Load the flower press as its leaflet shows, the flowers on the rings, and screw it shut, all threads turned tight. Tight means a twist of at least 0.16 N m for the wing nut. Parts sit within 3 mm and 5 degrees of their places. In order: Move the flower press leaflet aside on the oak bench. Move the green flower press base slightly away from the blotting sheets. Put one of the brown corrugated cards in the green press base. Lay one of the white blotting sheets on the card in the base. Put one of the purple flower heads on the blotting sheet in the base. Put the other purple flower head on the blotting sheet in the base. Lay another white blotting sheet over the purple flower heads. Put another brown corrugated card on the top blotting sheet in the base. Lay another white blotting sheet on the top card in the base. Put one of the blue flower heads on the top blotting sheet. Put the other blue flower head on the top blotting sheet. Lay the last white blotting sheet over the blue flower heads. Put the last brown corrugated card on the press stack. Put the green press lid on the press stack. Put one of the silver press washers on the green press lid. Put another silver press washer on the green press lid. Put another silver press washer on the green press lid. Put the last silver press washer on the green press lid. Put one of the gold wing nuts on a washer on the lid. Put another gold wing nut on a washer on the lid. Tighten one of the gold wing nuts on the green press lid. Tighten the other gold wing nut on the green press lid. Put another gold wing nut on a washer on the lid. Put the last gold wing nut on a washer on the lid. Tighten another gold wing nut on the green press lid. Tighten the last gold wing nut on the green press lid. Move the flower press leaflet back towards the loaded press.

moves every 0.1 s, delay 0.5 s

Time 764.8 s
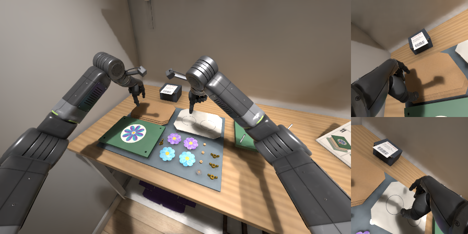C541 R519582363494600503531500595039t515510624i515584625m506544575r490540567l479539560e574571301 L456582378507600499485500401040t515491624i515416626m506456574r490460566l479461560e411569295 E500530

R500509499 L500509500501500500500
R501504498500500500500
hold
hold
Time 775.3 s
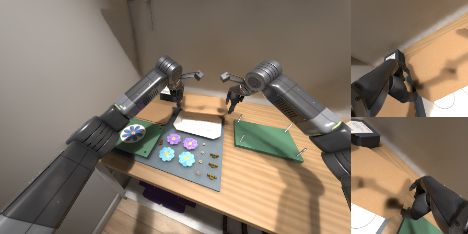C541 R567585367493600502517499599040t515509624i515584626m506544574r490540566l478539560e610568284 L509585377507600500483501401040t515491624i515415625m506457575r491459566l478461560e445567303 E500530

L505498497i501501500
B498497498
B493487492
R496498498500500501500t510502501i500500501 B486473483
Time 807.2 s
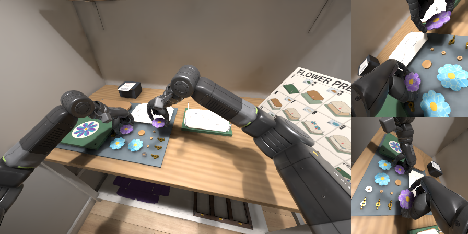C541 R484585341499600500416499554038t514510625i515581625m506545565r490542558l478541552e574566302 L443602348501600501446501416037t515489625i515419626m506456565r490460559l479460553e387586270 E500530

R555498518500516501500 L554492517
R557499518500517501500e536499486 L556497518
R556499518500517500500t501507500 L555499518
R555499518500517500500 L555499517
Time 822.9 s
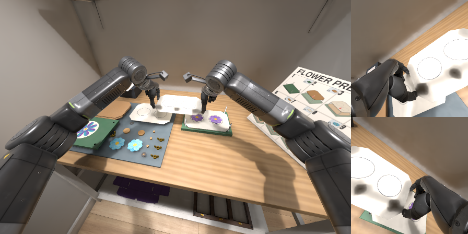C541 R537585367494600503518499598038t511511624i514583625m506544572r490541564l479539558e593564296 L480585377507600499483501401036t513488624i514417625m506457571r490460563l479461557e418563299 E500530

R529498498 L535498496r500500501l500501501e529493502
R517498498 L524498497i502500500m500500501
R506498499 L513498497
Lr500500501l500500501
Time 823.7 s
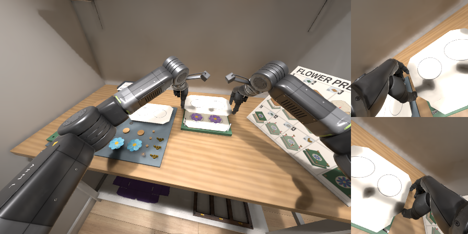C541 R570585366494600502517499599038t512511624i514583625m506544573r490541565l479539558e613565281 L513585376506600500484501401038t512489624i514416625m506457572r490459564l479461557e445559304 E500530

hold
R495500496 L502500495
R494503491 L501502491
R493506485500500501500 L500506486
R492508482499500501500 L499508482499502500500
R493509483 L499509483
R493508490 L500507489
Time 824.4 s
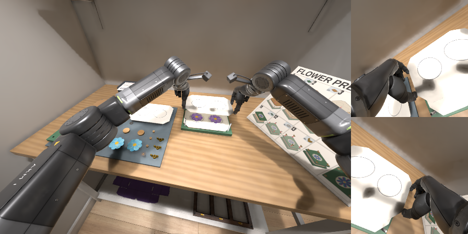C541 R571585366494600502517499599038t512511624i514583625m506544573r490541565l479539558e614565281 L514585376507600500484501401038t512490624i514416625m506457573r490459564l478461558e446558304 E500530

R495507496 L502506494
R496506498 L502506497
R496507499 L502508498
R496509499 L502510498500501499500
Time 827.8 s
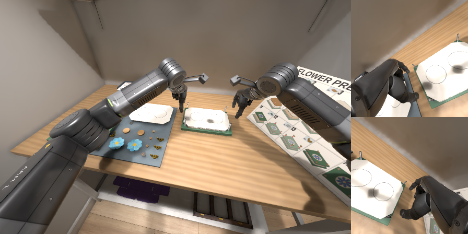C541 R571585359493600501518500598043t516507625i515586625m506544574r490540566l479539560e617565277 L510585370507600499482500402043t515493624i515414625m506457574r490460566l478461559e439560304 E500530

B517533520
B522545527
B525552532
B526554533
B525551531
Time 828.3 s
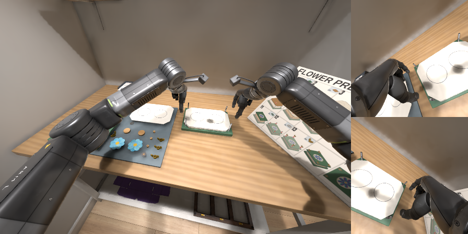C541 R570585359493600502518500598043t515507625i515586625m506544574r490540566l479539560e617565277 L510585370506600499482500402043t515493624i515414625m506457574r490460566l478461559e439561304 E500530

B521543526
B516532519
B509517511
hold
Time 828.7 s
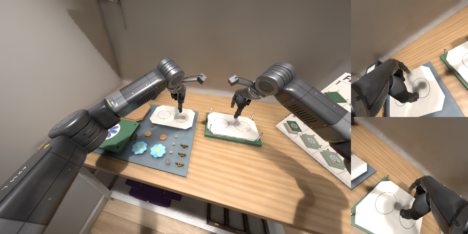C541 R570585359494600501517500598043t515507625i515586625m506544574r490540566l479539560e620565275 L509585370507600499483500402043t515493624i515414625m506457574r490460566l478461559e443561302 E500530

hold
hold
hold
hold
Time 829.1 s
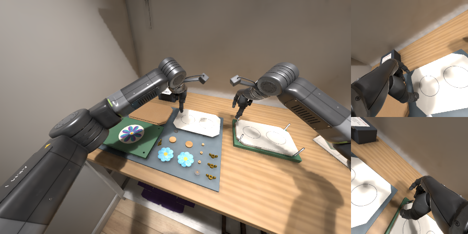C541 R571585358494600501518500598043t515507625i515586625m506544574r490540566l479539560e620565275 L511585369507600499482500402043t515493624i515414625m506457574r490460566l478461559e442560303 E500530

hold
R499498499
hold
hold
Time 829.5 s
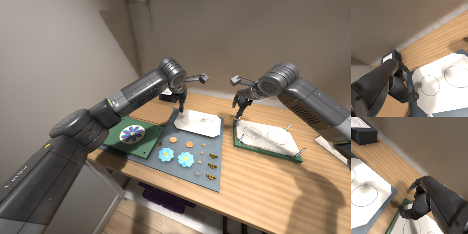C541 R571585359493600502518500598043t515507625i515586625m506544574r490540566l479539560e617565277 L510585370507600499482501402043t515493624i515414625m506457574r490460566l478461559e439560304 E500530

hold
R498499499i500499500 L498499499i500501500
R492499500500501500500t500502500i500497500 L492499501t500498500i500503500
R485498501t500504500i500495500m500500498r500501498l500500498 L485499503t500495500i500505500m500500498r500500498l501500499
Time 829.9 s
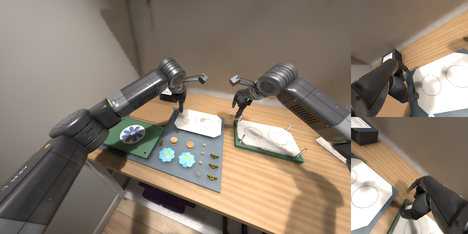C541 R571585359493600501518500598043t515507625i515586625m506544574r490540566l479539560e617565277 L510585370507600499482500402043t515493624i515414625m506457574r490460566l478461559e439561303 E500530

R473498503500503500500t500501500i500498500m500500501r500501500l500499500 L473499507t500499500i500502500m500500501r499500500l501500500
R464498504500504500500i500501500m500500501r500500501l500500501 L463499509i500499500m500500501r500500501
R453499505500505500500l500500501 L452499512500501500500t500501500r500500501l500500501
R448499506501506499500 L447499514
R444499507501506499500e459496529 L443499515500501500500
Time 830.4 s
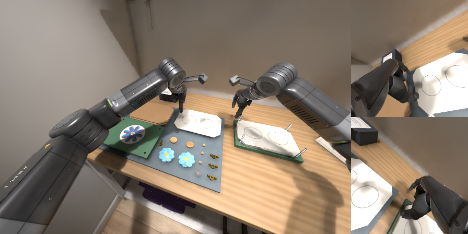C541 R570585359493600501518500598042t515508624i515585625m506544574r490540566l479539560e617565278 L510585370507600499482500402042t515492624i515415625m506457574r490460566l478461559e439561304 E500530

R444499507501506500500e457494527 L443499515
R445499506500506500500 L444498514501501500500
R445499506500506500500 L444499514e475499491
R444499507500506500500 L444499515e478497492
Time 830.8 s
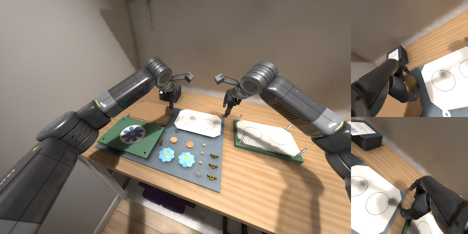C541 R557585361493600502523500597040t515509625i515584625m506544574r490540566l479539560e609566285 L497585374507600499482500402040t515491624i515416625m506457574r490460566l479461559e430562302 E500530

R445498507501506500500 L444499515500501499500
R445498506501506500500 L445498515
R446500506501506500500 L446499514
R454507505501505500500 L454506512
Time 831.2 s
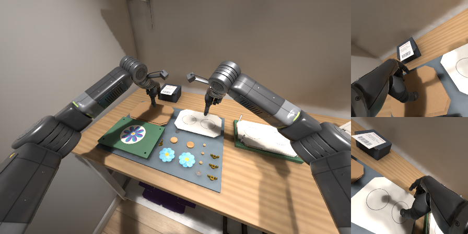C541 R536585364494600503531499595040t515509625i515584625m506544574r490540566l479539560e593564296 L475585380507600499481500402040t515491624i515416625m506457574r490460566l479461560e419563299 E500530

R465514504501504500500e463500501 L465514509501501501500
R481518502 L480518505
R493515500 L493514502
R500510499 L500509499
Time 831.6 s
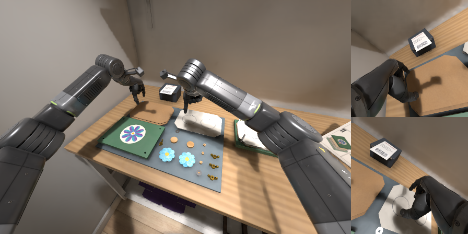C541 R514585367494600503539499592040t515509625i515584625m506544574r490540566l479539560e572561302 L453585386508600499479501402040t515491624i515416625m506457574r490460566l479461560e411562295 E500530

L501503499
hold
L501499498
hold
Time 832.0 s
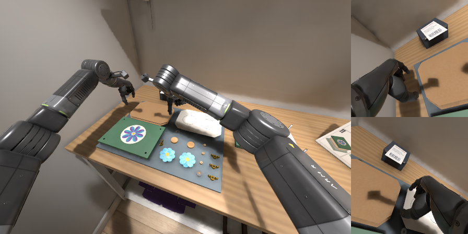C541 R499590369495600504544499590040t515509625i515584625m506544574r490540566l479539560e557561304 L438590391507600500478501402040t515491624i515416625m506457574r490460566l479461560e409563294 E500530

hold
hold
hold
R501499499500501500500
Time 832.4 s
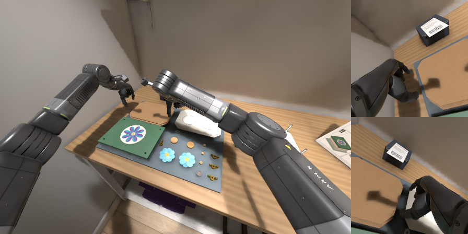C541 R499593369495600504544498590040t515509625i515584625m506544574r490540566l479539560e557563304 L437593391507600500478501402040t515491624i515416625m506457574r490460566l479461560e409565294 E500530

R503499499 L503498499
hold
hold
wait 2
R501501499500498500500t500495500i500506500 L502500499500501500500t500505500i500494500
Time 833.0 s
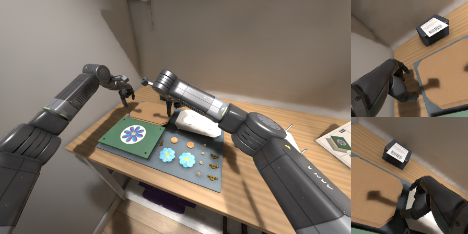C541 R499593369495600504544499590040t515509625i515584625m506544574r490540566l479539560e557563304 L438593391507600500479501402040t515491624i515416625m506457574r490460566l479461560e409565294 E500530

R501503500500496500500t500489500i500511500 L503502499500503500500t500511500i500489500
R501506501500494500500t500485500i500515500 L505505500500506500500t500516500i500485500
R501507502500493500500t500484498i500515498 L506507501500508500500t500516498i500485498
R501506501500494500500 L505506501500508500500t500510498
R501504501500495501500 L505504500500506500500
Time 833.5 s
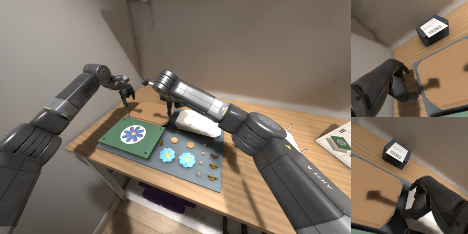C541 R499593369495600504544499590040t515509625i515584625m506544574r490540566l479539560e557563304 L438593391507600500478501402040t515491624i515415625m506457574r490460566l479461560e409565294 E500530

L503501499
R501500499 L502500498500501500500
hold
hold
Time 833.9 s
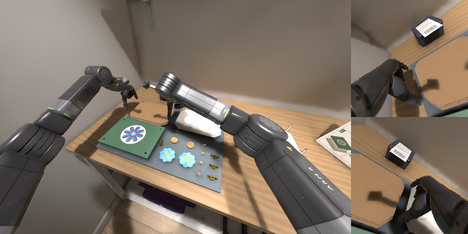C541 R499595370495600504537499593067t515491624i515603624m506544574r490540566l479539560e559565304 L440595391507600499470501405067t515509624i515398625m506457574r490460566l479461560e411565295 E500530

hold
hold
hold
hold
hold
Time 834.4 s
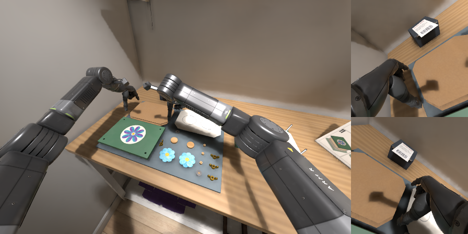C541 R499596370494600503534499594072t515488623i515605623m506544574r490540566l479539560e560566303 L440597391507600499466501406069t515512623i515399625m506457574r490460566l479461560e412566295 E500530

R499504500 L504502499
R497508501 L506506499
R496511501 L506510499
R498509500 L504510498
R497506500 L504506497
R495503500 L505502495
R495500499500499500500 L502498495
R498497497t500509502i500491502 L497497496500499500500t500492501i500502500
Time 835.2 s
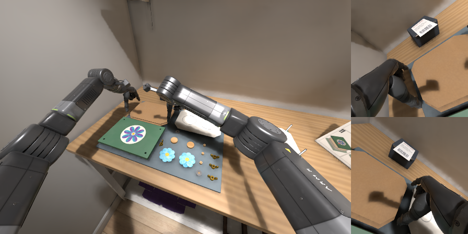C541 R499598371494600503534499594072t515488623i515605623m506544574r490540566l479539560e559567303 L441598392507600499466501406069t515512623i515399625m506457574r490460566l479461560e412567296 E500530

R503491496500500500500t500514502i500485502 L493491498500498500500t500486501i501500500
R505485495500502500500t500516501i500486502 L493485498500497500500t500484501i500498500
R507485493500505500500t500505501i500495501m500500499r500500499l500500499 L493484496500495500500t500487501
R506488491501508500500t500504500i500496500m500500497r500500497l500500498 L493489494500493500500t500496501i500504501m500500499r500500499l500500499
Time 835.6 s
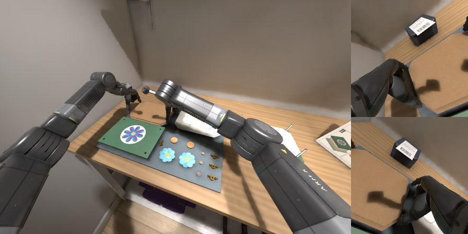C541 R496601371494600503534499594072t515488623i515605623m506544574r490540566l479539560e558568303 L443601391507600499466501406070t515512623i515399625m506457574r490460566l479461560e412569295 E500530

R505492491501508500500t500503500i500500499m500500501r499500500l501500500e499494501 L493493494500492500500t500498500i500502500m499500500r500499500l501500500
R503494493500506500500t500503499i500498499m500500501r500500501 L495495496500494500500t500497500i500507500r500499500
Rt500503500i500496500l500500501 L497496497500496500500t500498499i500509499r500500501
R502498498t500504500i500495500 Lt500498500i500510500m501500500
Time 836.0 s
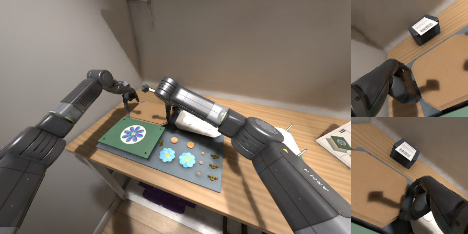C541 R497598370494600503535499594049t515503625i515591626m506544574r490540566l479539560e558567303 L440598390507600499469501405054t515497624i515400625m506457574r490460566l479461560e410568294 E500530

R501498499500501500500t500504500i500495500m500500499 Lt500499500i500501500r500501500
Rt500501500i500499500m500500501 Lt500495500i500502500m500500498r500500497l500500498
Rt500501500i500497500m500499500 Lt499500500i500503500m500499500r500500499l499500500
Ri500501500m500500501 Lt500498500m500500499l500500499
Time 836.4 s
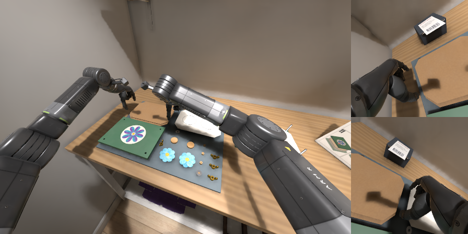C541 R499596367494600504544499590046t515505624i515589625m506544574r490540566l479539559e558565304 L438595389508600500478501402046t515492625i515406626m506457574r490459566l479461560e407567293 E500530

Ri500501500 Lt500502500i500501500m500500501r500500501l500500501
R501501499 L502500499t500499500i500501500
R502504500500499500500 L502504499t500497500i500503500m500500499r500500499l500500499
R502509500 L502509499t501500500i500500499m500500501r500500501l500500501
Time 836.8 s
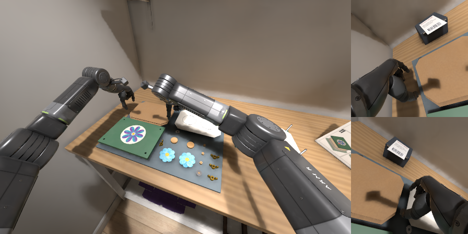C541 R499595367494600504544499590040t515509625i515584625m506544574r490540566l478539559e558565304 L437595389508600500479501402039t515489624i515412626m506457573r490460565l479461559e407567293 E500530

R503513500 L502513499t500502500i500500499m500500501r500500501l500500501e499504499
R502515499 L502513499t500503500i500499500
R501512499 L501511499
R500507499 L501507499501499500500
R501503499
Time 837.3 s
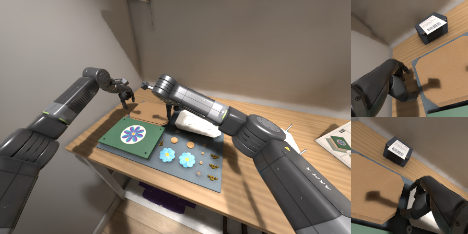C541 R499596367494600504544499590040t515509625i515584625m506544575r490540566l478539559e558565304 L437596389508600500479501402037t515488625i515416626m506456574r490460565l479461559e407568293 E500530

hold
hold
hold
R498499500 L504499498
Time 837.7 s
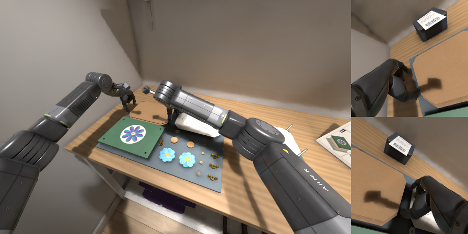C541 R499601367495600504544499590040t515509625i515584625m506544575r490540566l478539559e559568303 L438601388507600499479501402040t515490625i515415625m506456574r490460566l478461560e406569292 E500530

R495499501 L507499497
R493499502 L509499496
R494499502 L508499496
R496499501 L506499497
L505498498499500500500t503501500
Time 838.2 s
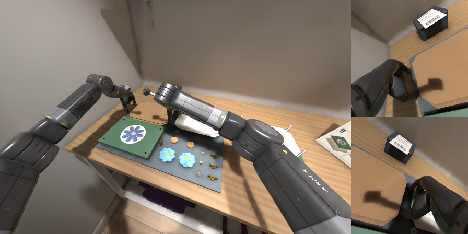C541 R499602368495600504544499590040t515509625i515584625m506544575r490540566l478539559e559569303 L438602389507600500480502402040t515490625i515415625m506456574r490460566l478461560e406570291 E500530

R499497499498500501500t505499500 L504497498497500501500t505501500
R499495499496500502500 L503495498495500502500
R499493498494500503500t506499500 L503493498494500502500t507501500
R499492497493499503500t507499500 L503491497493500502500
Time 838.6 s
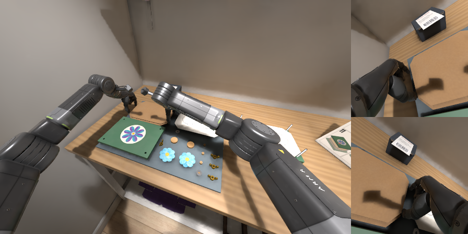C541 R497603369495600504544499590039t512510624i515584625m506544575r490540566l478539559e556568303 L440602388507600500480502402039t512490624i515415625m506456574r490460566l478461560e406570291 E500530

R498492497493496503500t508499500 L504492496493503502500t508501501
R496494498495493503500 L505494496495507501500t509501501
R496496498497492503500t509499501 L505495496497509500500
R496497498499493502500t510500501 L505496496498508499500t510501500
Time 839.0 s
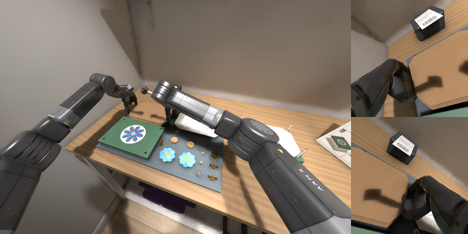C541 R497602369494600501543502590039t511510624i515584625m506544575r490540566l478539559e555568303 L440602387506600497480498402040t511490624i515415625m506456574r490460566l478461560e407569293 E500530

R497497498500495502500 L505497496
R497496498501498501500t510501500 L506497497500502499500t509500500
R497492498502500500500 L506492497501501499500
R497485498504500499500t510501500 L505485497503500498500
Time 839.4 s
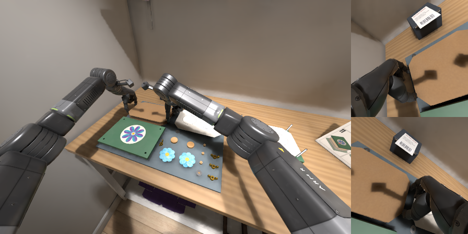C541 R496600368491599492538511592040t511509624i515584625m506544575r490540566l478539559e554566303 L440600386503599488476489404040t512491624i515415625m506456574r490460566l478461560e411566295 E500530

R497474498507500499500 L505473497506500497500t509500500i502501500
R500466496509500498500t511501501e503483501 L508465496509500497500
R514467494508499498500i502500501e517485501 L522466491508499497500
R531474492506498499500e533492499 L538474486506498498500t509499500
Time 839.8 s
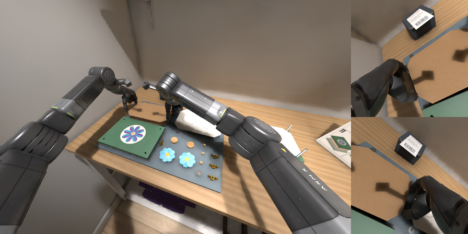C541 R496600367490599490532513594040t513509624i514584625m506544575r490540566l478539559e556567303 L440600385502599486469488406041t514491624i514415625m506456574r490460566l478461560e412565296 E500530

R546486490503497500500t511502500e546502496 L553486483503497498500
R552492490502497501500i501499500e550506492 L559492483501497499500
R554497490501496501500e551508489 L561498482500497499500
R553498492500496500500t511501500e549507486 L561498484500497499500
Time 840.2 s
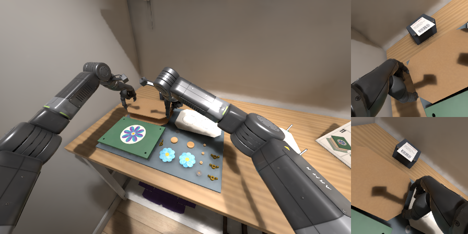C541 R496592367493600497532505595040t513509624i514584625m506544575r490540566l478539559e557563303 L440592385505600493469495405041t514491624i514416625m506456574r490460566l478461560e409564294 E500530

R553499494500496500500e546505484 L561498486500497499500i502501500
R554498497500497501500i501499499 L562497488500497499500
R554498500500497501500 L562497491500497499500t510499500i502501501e537493513
R553498502500496501500t511502499 L562498494500497499500
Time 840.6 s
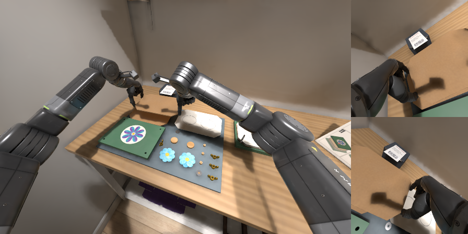C541 R512586365494600503528499596040t514509625i515585626m506544575r490540566l478539559e574562302 L456586381506600499472501404040t514491624i515416625m506456574r490460566l478461560e409564294 E500530

R553497505500496500500i501500500 L562498496500497499500
R551499506500497500500 L560499497500497500500
R546499506500497501500 L555498498500497500500
R538498505t510502500 L548498498500497499500
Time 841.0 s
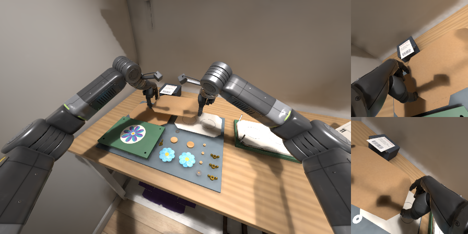C541 R534585362494600503524498597040t515509625i515584625m506544575r490540566l478539559e593564295 L477585376507600500477501403040t514491624i515416625m506456574r490460566l478461560e417564298 E500530

R527497503501498501500 L537497498
R516498502501499500500i501499501 L526497497
R505498501 L515497497501500499500
hold
